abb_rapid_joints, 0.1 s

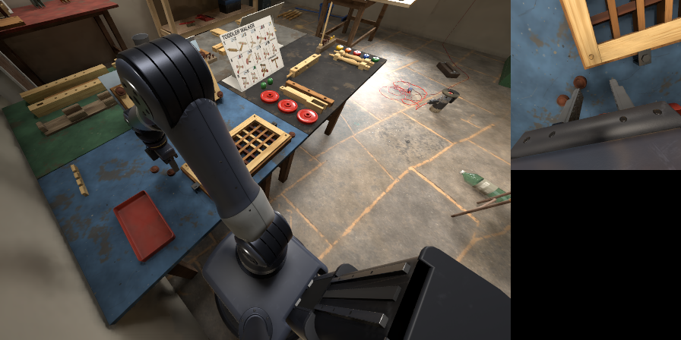R joints -3 34 88 0 58 -89, 509 23 95, 0 0 -100, -100 -3 0, 50. Torso joints 410. Base. Head -46 56. Camera -9 102 664, 39 -41 -83, -72 -69 0
MoveAbsJ [-2.9,34.1,88.0,0.2,57.7,-88.8], vmax, fine, tool0;
g_MoveTo 49.7;
Set_torso [409.6];
Set_base [0.0,0.0,0.0];
Set_head [-46.4,55.6];

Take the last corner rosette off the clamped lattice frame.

MoveAbsJ [-1.3,27.2,98.0,0.2,54.9,-90.3], vmax, fine, tool0;
